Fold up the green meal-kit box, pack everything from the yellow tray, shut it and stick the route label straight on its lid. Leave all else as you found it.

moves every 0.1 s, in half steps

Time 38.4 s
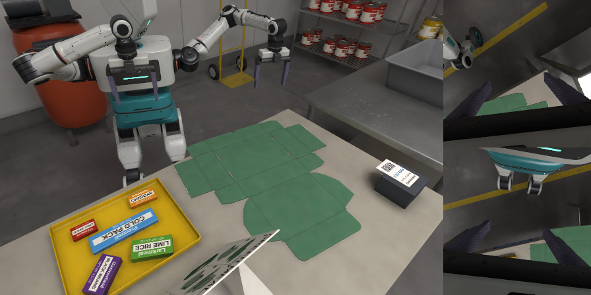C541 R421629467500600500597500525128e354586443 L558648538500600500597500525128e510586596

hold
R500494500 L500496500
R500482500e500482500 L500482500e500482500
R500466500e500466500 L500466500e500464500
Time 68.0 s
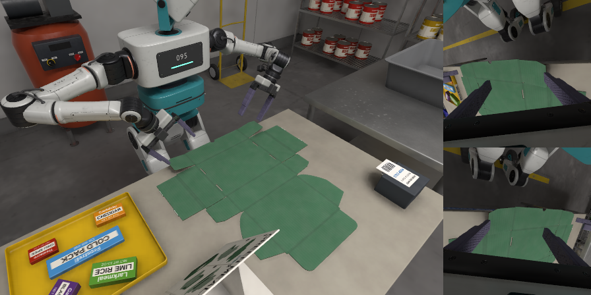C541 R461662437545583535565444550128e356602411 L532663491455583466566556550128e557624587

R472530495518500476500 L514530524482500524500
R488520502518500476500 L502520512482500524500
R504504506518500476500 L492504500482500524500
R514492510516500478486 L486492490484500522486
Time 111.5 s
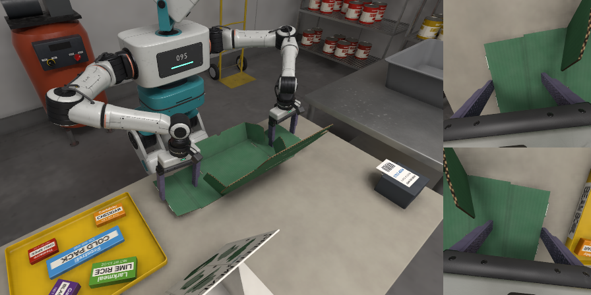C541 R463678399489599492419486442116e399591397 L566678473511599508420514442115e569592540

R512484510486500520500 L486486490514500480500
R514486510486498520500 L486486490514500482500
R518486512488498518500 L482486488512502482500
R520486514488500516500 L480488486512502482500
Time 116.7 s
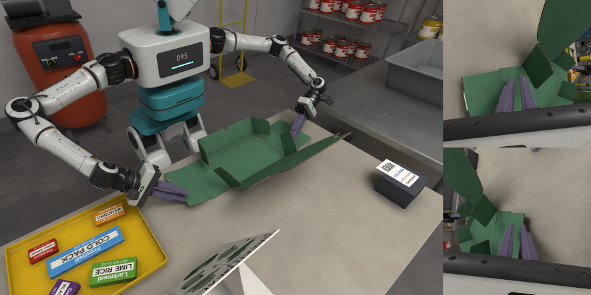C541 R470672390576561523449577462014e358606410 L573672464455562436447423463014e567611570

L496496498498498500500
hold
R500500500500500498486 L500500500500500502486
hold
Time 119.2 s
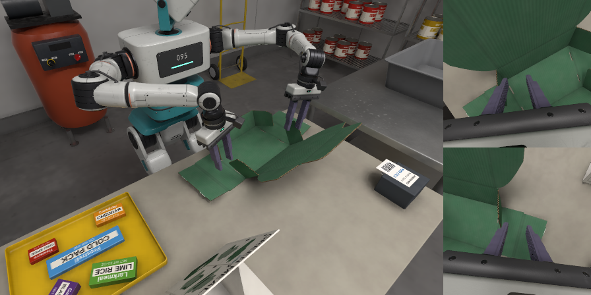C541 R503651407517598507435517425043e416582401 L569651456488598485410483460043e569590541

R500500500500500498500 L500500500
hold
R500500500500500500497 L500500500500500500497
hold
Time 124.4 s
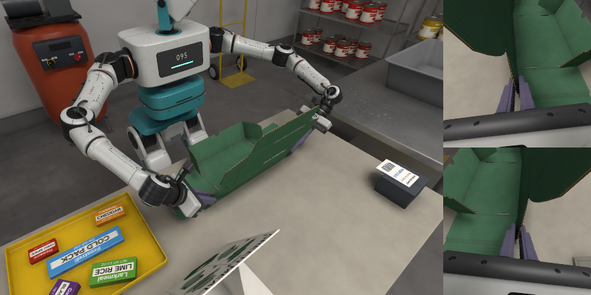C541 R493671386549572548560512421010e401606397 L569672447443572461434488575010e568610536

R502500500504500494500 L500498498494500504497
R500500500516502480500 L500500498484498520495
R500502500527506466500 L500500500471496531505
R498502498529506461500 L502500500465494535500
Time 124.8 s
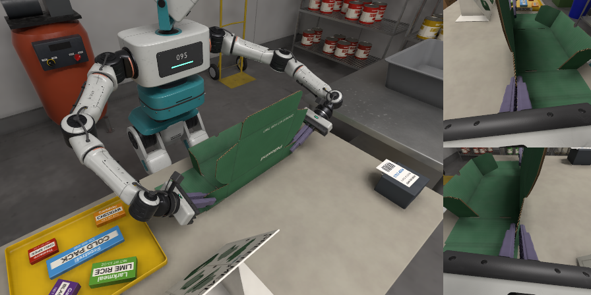C541 R492672386562555556560513421010e399612398 L569671447433555450435488575003e567615536

R498500498525506464500 L504500502469494531500
R498498500512504476500 L500500502480496518500
R500498502500502488490 L496500502488496504495
R500498502498502494500
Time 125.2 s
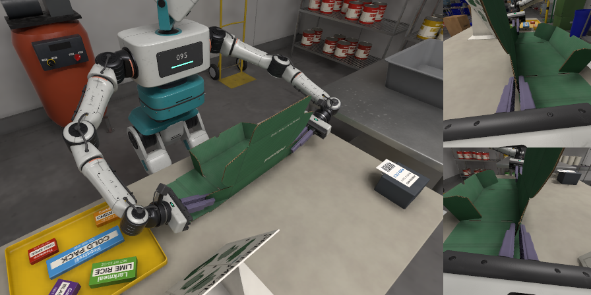C541 R492671385571540558560509420011e397620400 L569671448429540441434491574010e565623537

hold
hold
hold
hold
hold
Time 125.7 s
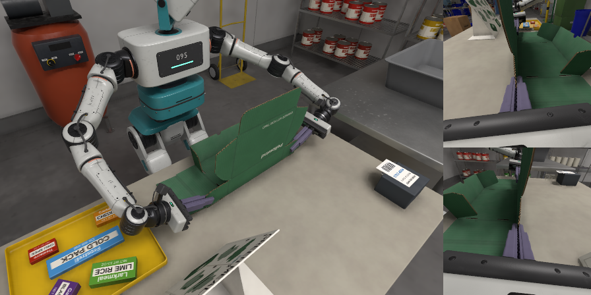C541 R492671386572539558559509420002e397620400 L569671448429540441433491574002e565623538

hold
R498502502484490490500 L500502502486510486500
R498502502468480479500 L500502502472520473500
R498502504462480477500 L498502504469520467500
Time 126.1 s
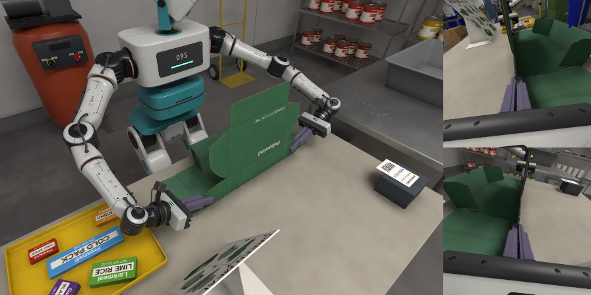C541 R492671386571540558567490426002e397621400 L568671448429539442441510580002e565623537

R496502504460482477500e480488498 L496500504469518465500
R496500506458484477500 L496500504469516463500e511488530
R498500506456484477500 L496502504471516463500
R496502506456486479500 L496502506471514461500
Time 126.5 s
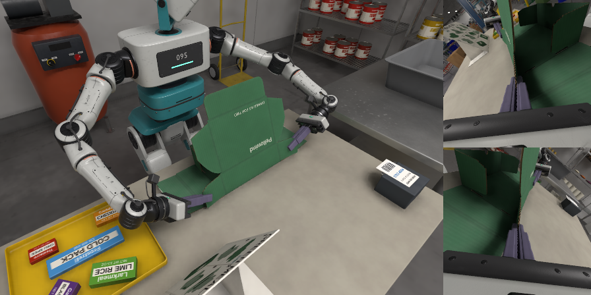C541 R491671387572543555570456444002e392619400 L567671449432543441459545580002e566622543

R496502506458490477500 L494502506471510461500
R494502508458492477500 L494502508469508461500
R494502510456492477500 L494502508469506463500
R492504510456494477500 L494504508469504463500
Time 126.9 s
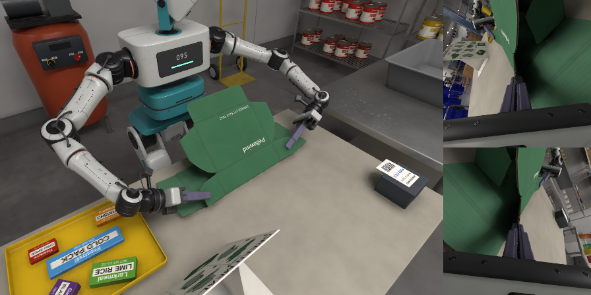C541 R490671389577546545562428468002e382619402 L565671451440545434481572567002e566622555

R492506510460496477500 L494504508471504465500
R496504506476498488500 L496502504482502478500
R498506500490498498500
hold
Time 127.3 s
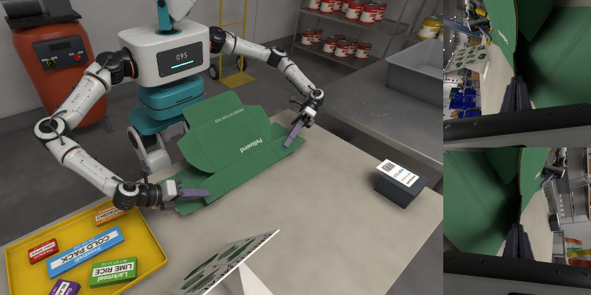C541 R489671390580545540556420478002e376619404 L565672452443545431491580560002e566622561

hold
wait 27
R500510498498500502500 L502504496498496500500
R502508494514502510500 L504502494512494512500
R504504490532506521500 L508498490525492528500
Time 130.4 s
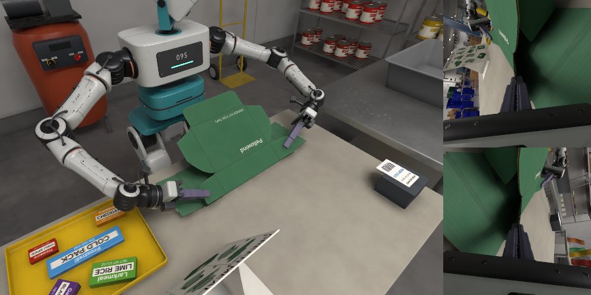C541 R489671390579545541557421477002e377620403 L565672452443546432489578561002e566623560

R506500488542508527500 L510496488531490535500
R506498490543508529500 L510498490535490537500
R506498490542510527500e548492489 L510498492535488537500
R506500490542512527500 L508500492533486535500
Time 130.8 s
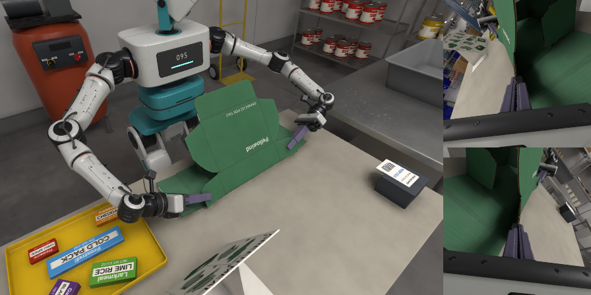C541 R491671388572545553569449449002e388619400 L567671449434544440464551578002e566622547

R506500492540516527500 L508500494533484535500
R504502492540518527500 L508502494533484533500
R504502492540520527500 L504502494535482533500
R504500492537520529500 L504500494535482531500
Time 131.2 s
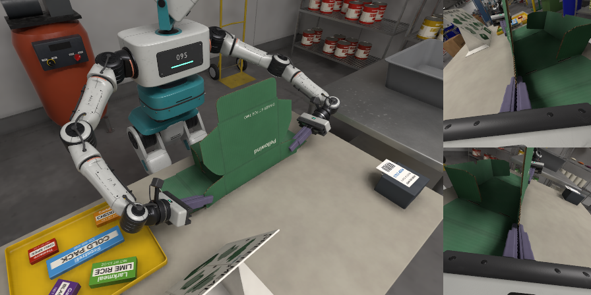C541 R492671386571541558568483429002e396620400 L568671448429541442444517581002e565623539

R504500494533518529500 L504502496535482529500
R504502496532516527514 L504502496534484525515
R502500498518510518508 L502500498520490514508
hold
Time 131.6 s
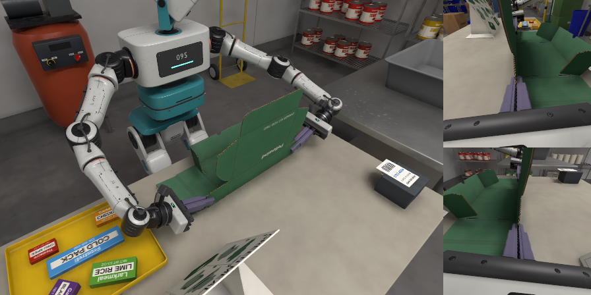C541 R492671385570541559560512421002e399619400 L569671447428541444435488575002e564622534

hold
R500502500
hold
R502502500498500502500 L502502500502500496500
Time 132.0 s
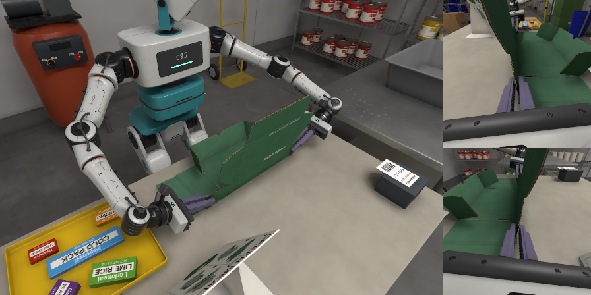C541 R492671385569542559560512421010e399619400 L569671447428541444435488575010e564622535

R506502504488496516500 L504502502514502484500
R510500508475494532500 L506500504527506470500e516446512
R510496510471494539500e510432488 L506498508533506465500
R508500508473496538500e518434492 L506498508531506465500
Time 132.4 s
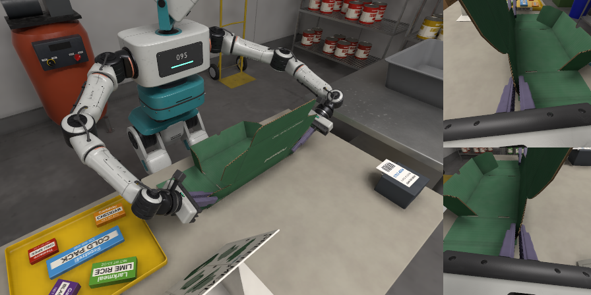C541 R494671387557563553560513421010e400610398 L570671448436562455435488575010e567613537

R504500504482498522500e514460494 L506500504518504478500
hold
hold
L500498500500500500500
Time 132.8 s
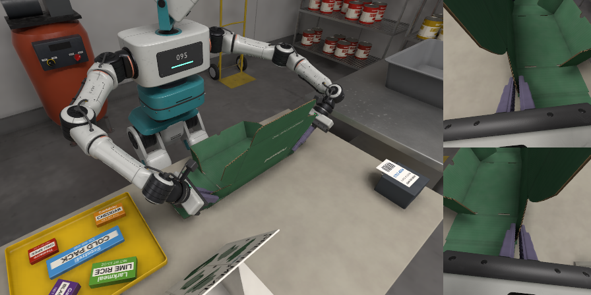C541 R494671387550572548560512421010e401605397 L571671449442572461435488575010e568609536

R500498500500500500490 L500500500500500500490
hold
R502500500
hold
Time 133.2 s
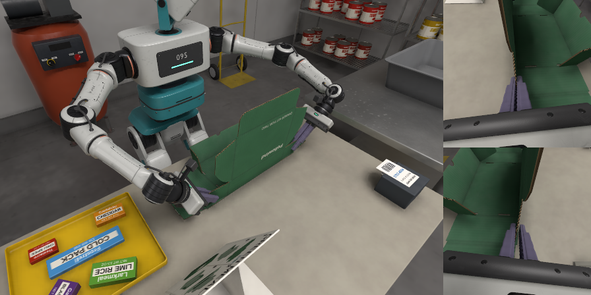C541 R495671387550572548560512421004e402604397 L571671449442572461435488575002e568609536

hold
hold
L498498500500498500500
R498500502500504500500 L494498504500484498500
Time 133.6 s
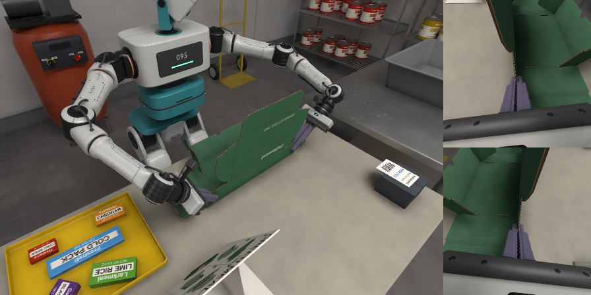C541 R495671387550572548560512421002e402605397 L571671449443572461434488574002e568609537

R498500502500510502500 L490498508502468496500
R496498506498518502500 L484498514504456496500
R494498510498524502500 L478498516504446494500
R494498512498526502500 L474498516504442494500
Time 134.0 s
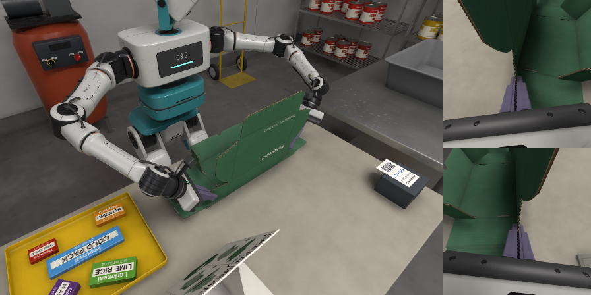C541 R494671389555573541548512413002e394602397 L567671451461575446413489548002e570605557

R494498510498526502500 L472498511504442494500e495462566
R494500508498522502500 L474498508504450496500
R496500508500520504500 L476498506504458498500
R496500508500518502500 L478500502506460498500
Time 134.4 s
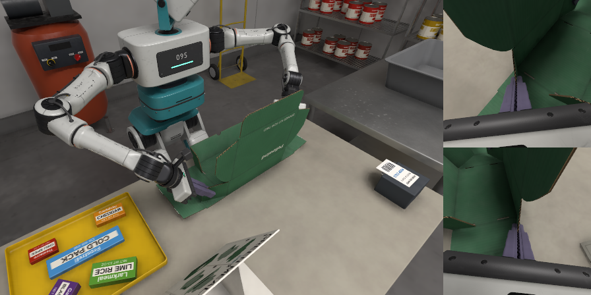C541 R493671391560575529531511406002e385599398 L562670453488577438401492509002e568598568

R496500508498516502500 L478500500504460498500e502478488
R498500506498516502500 L478500498504460498500e504482478
R498500508500518502500 L480500496504458498500
R498500510498520502500 L478502494506450496500
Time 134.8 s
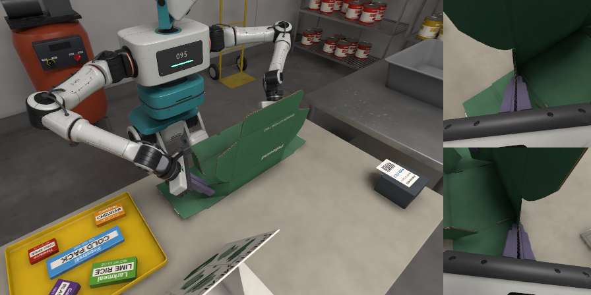C541 R492671392562576520519510402002e382595399 L557670453508579439402495481002e569595563

R498500512498524502500 L476502490506442496500
R498500512498524502500 L476502486506440496500e498504382
R498500512498524504500 L478502484506440496500e486500366
R500500514500526504500e502484502 L480502482506438496500e477502362
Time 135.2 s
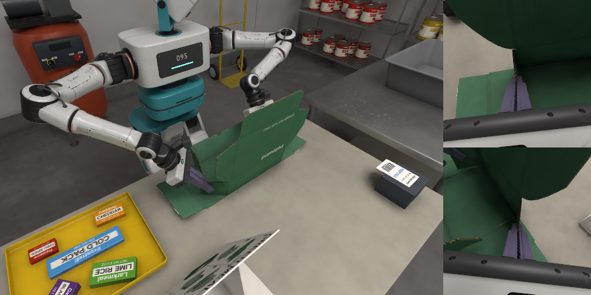C541 R492670395564577507500508400002e380590400 L552670450536579451420500440002e569596538

R502500514500526504500e500496500 L482502480506438496500
R502500512498524502500e504508498 L486504478506438494500
R502500510498522502500 L488504476504438494500
R502500508498520502500 L492504474504440494500
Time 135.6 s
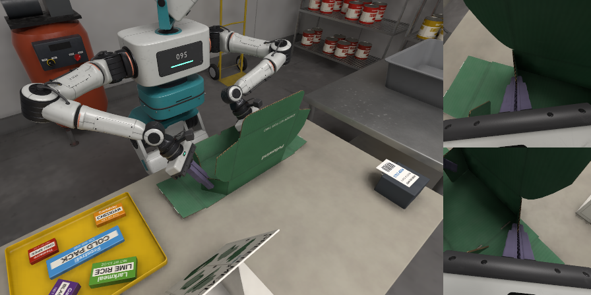C541 R492670398562578492478507403002e380590400 L547670444559579482463506407002e558599510

R502502510498520504500 L494504476504444494500e434516415
R502502508500520504500 L498504480504452496500e441510435
R502500508500518504500 L500504484504460496500e449512449
R502502506500516504500e524496496 L502504488502472496500
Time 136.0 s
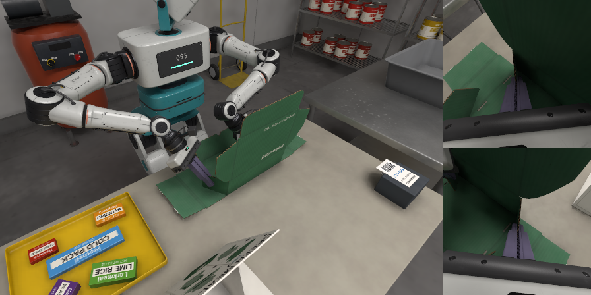C541 R493670400559579482464506407002e383592399 L546670439564577508501510401002e544602494

R502502506498514502500 L504502494500484498500
R502500504500512504500 L504502498
R502500504500510502500
R504502506500516504500 L506502506500514500500
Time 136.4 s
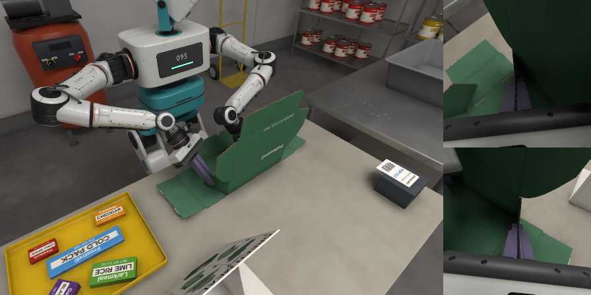C541 R494670401557579476455505411002e387592398 L546670438563576513508510401002e542602492

R506502510498526504500 L506500514498530502500
R512502516498540506500 L508500524496546504500
R516502520496552508500 L509500530496556506500
R520502520496560508500e636500509 L513500530496560506500
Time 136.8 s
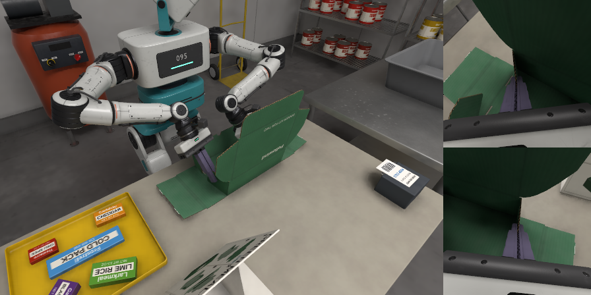C541 R495670404547579462435502424002e404593397 L546670442563578493480507402002e554599504

R522502518496562508500e642500523 L515500528496562506500
R524502514496562508500e637504537 L517500528498562506500
R526502512496562508500e627502548 L520502526498562506500
R528504509496562508500 L522502524498562508500
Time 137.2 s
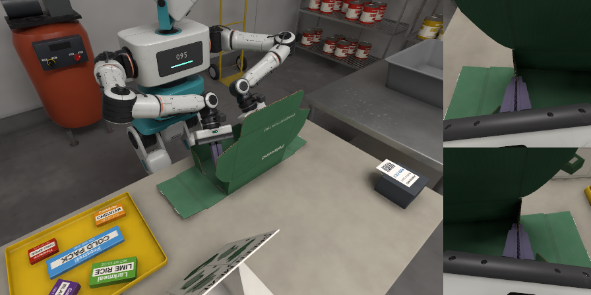C541 R502670408516579441405496468002e434594405 L550670448546579460432502426002e567595530

R528504505496562508500 L524502520498562508500
R528504503494560506500 L524504516498558506500
R526506500494554506500e581506570 L522504514498552506500e500494600
R522504496496542506500e561498559 L518504510500536504500e497488562
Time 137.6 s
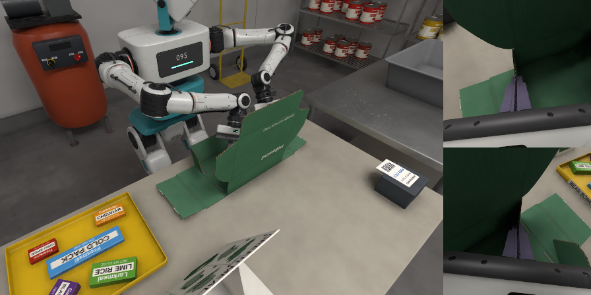C541 R508670409483577439402491515002e454597419 L555669452520579442407497464002e570594558

R516504496496528504500 L510504504500522504500
R508502496500514504500 L506502500504510504500
R502502496504498506500 L502500498508502506500
R494500496508478504500 L500500496508496506500
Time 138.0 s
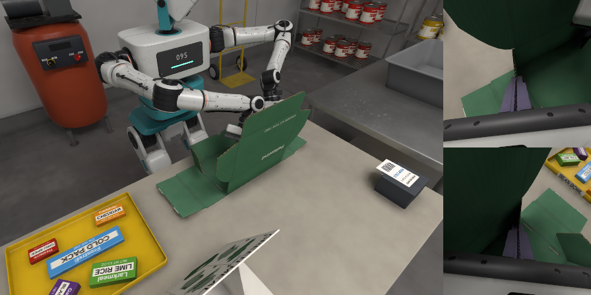C541 R510670409473577443405487528002e459599424 L557669453511580442404494473002e569592561

R486498496510460502500 L498498496510492504500
R478496496512446500500 L496498494510486504500
R472496493514438498500 L494498494510484504500
R470496489516434496500 L494498492510484504500
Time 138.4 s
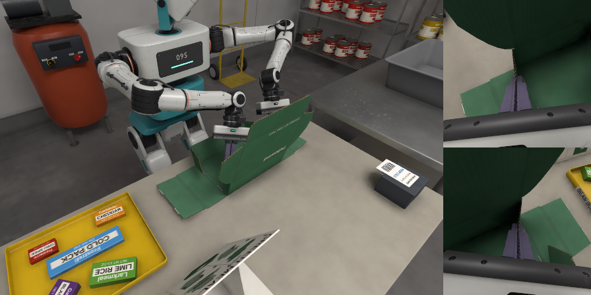C541 R505669408497583444401488488002e444593411 L556668452514584448407494464002e569590555

R470496485518434496500e381494436 L494498492510484504500
R472498483520436496500e371498446 L496498492510486504500
R472498481520438494500 L498500494508490502500
R476500480516440492500 L498500496504494502500
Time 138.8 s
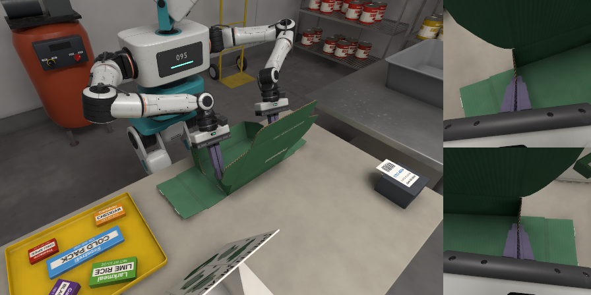C541 R499668405527588461419498441002e415591399 L555667450517588456411494454002e569588548

R480502482512448492534 L500502498502498500534
R488502490506470496500 L500502498500500500500
R496502498502490500500
R500500498
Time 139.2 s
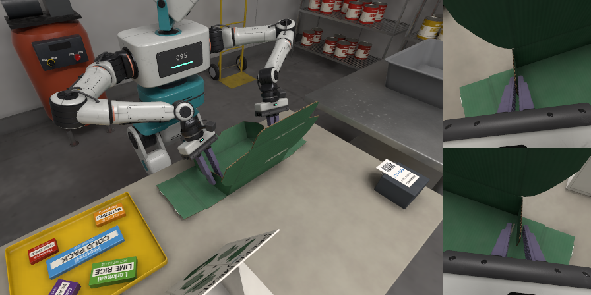C541 R496668403539588475438506422027e400593397 L555667450517589457412495453008e569588547

hold
L500500500
R500494500 L500494500
R500464500 L500464500
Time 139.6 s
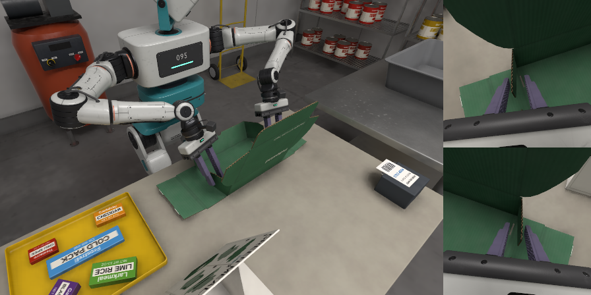C541 R496667402539589475437505422036e400593397 L555667450517589457412494453036e569588547

R498432500500502500509 L502430502500500500509e494466510
R486424498502504502500 L506422514502496502500
R468436491504508506535 L513434530506492504535
R440466485508514512500 L527468557512486506500
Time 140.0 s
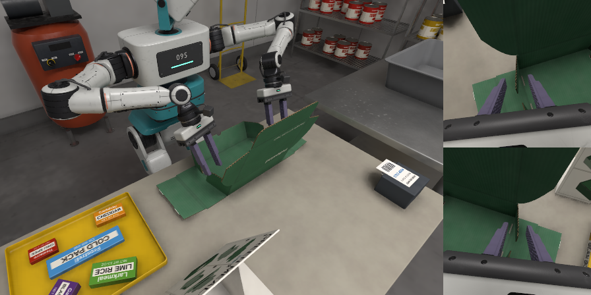C541 R493652401536590475435505425055e396586398 L556652454517590459413494451063e568582552

R414498480514520516540e454488507 L537498579518480508533
R406526478520520522525 L538526587526480512500
R410546480525516528523 L536546583534484519523
R424568485533510533500 L529568571540490527500
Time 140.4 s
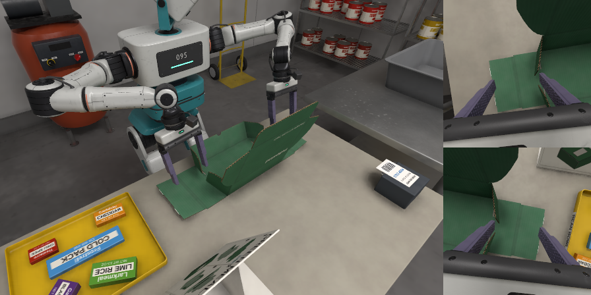C541 R476655398521596482425504434106e387587399 L564655470514596475421496439106e568583560

R442572489535502533500 L521574554539498531500
R468548495524500520500 L511548530526500518500e503504470
R490516500508500508500 Le500496486
L500498502500500500500
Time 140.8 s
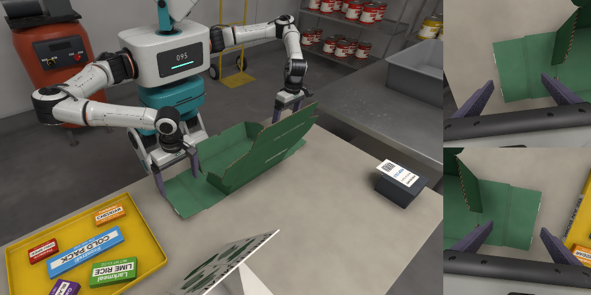C541 R465667396503600503423504437115e389591398 L568667479497600498423497437115e569586555

L500500502500500500500
hold
hold
L500500498
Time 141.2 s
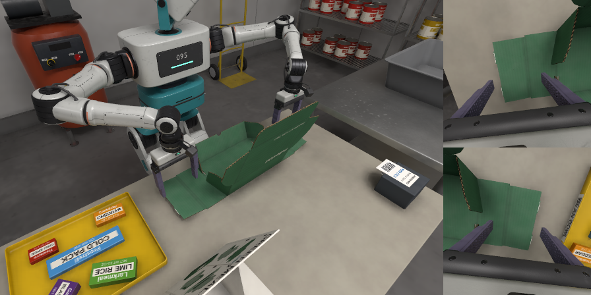C541 R465667396502600502423503437115e389591398 L567667479498600498423497437115e569586555

hold
hold
hold
R500528498 L502528498
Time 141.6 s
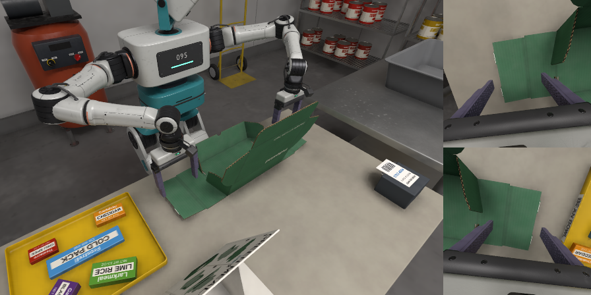C541 R465667396502600502423503437115e389591398 L568667479498600498423497437115e569586555

R502556498 L504556496
R502554498 L504554496
R500538500 L502538498
R498530502 L500530500
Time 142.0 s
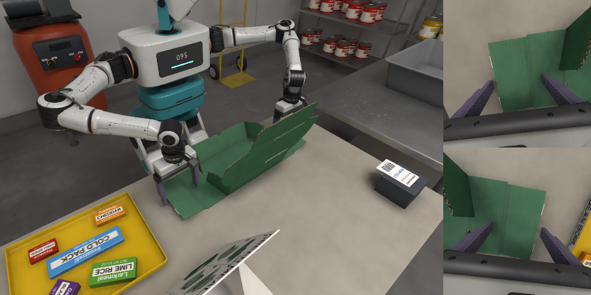C541 R465678396502600502423503437115e391595398 L568678478498600498423497437115e569590552

R502524500498502500500 L500524500
R508514504 L494514496
R512504510 L488504490500502498500
R510502508 L486502490500502500500
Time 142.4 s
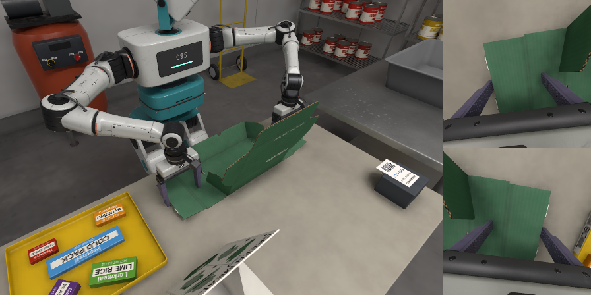C541 R467680397502600501422502437115e392596397 L567680477499600498422498437115e570591551

R508502506 L490502492
hold
hold
R504498502498498504500 L496500496502500498500
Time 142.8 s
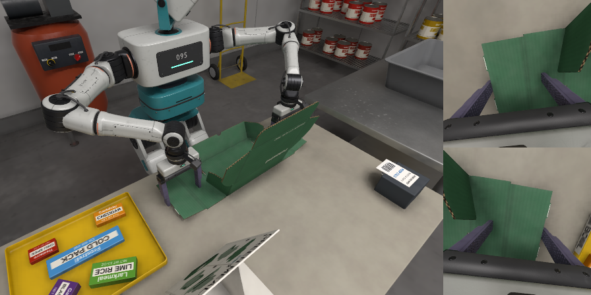C541 R467680397501600501422502437116e393596397 L566680477499600499422498437115e570591550

R504496502494500508500 L496496496506500494500
R506492502492500510500e530484499 L496492496508500488500
R506490504490500514500e542478501 L494490494510500486500
R506488506486500518500e552482503 L492488494514500482500e491480452
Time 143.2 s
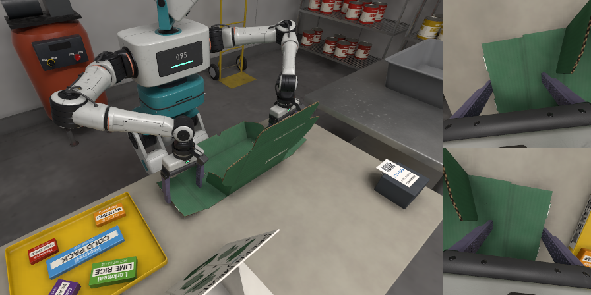C541 R468679397493600495423491437116e400593397 L566679477507600505423508437116e569588544

R508484508484500520500 L492486494516500480500
R510486508484500520500 L490486492516500480500
R512486508484498520500 L488486490516500480500
R514486510486498520500 L486486488516500482500
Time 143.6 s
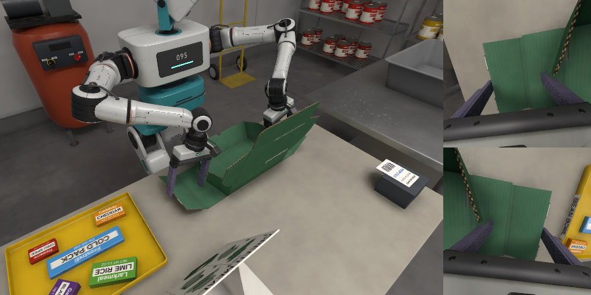C541 R469675398475595480426468440115e413590399 L565675476524595520427531440115e566584532

R516488512486500518500 L484488488514502482500
R516490514486498516500 L484490488512502482500
R516492514488498516500 L484490486512500486500
R514496514492498514500 L484494486510500488500
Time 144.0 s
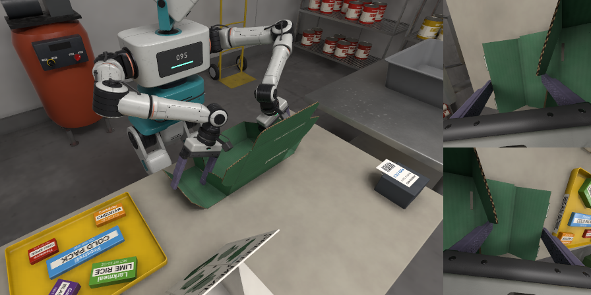C541 R472672400465589472430455445116e426589402 L562672474535589528431545443116e561582520

R512498512494496510500 L486496488506502490500
L490498492504502496500
R502502504 L492502496
hold
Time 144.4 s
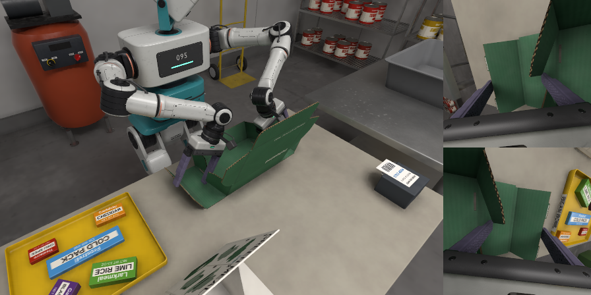C541 R473671401461587469431451447115e430589404 L561671472539586532434550445115e558582515

hold
hold
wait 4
R500504502 L498502500498502502500
R494508498506496494500 L504506504494502508500
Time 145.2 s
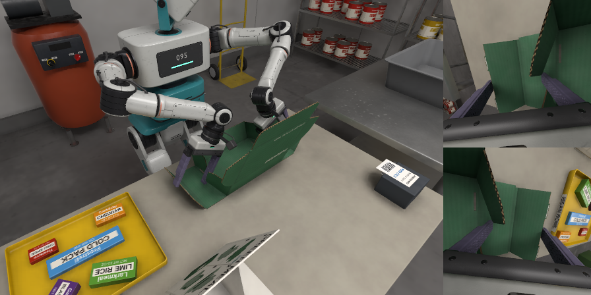C541 R473671401462587469432451446115e430589404 L561671472539587531433550445115e559582516

R486512494512496488500 L510510508490502514500
R484516490516498484500 L514514510486500520500
R484518490518498480486 L516516512484500522486
R484518488518498476500 L516518512482502524500
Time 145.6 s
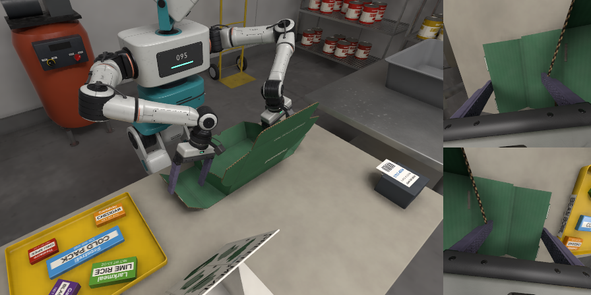C541 R469675399475595480426468441116e417590399 L564674475525595520426532440115e564583528

R480518484523498472460e402508484 L520518514477500528460
R477502472537500459460e364506491 L532502517465500543460
R475482462549500443460 L544482517453500559460
R479476450551500437469 L554476511449500563460
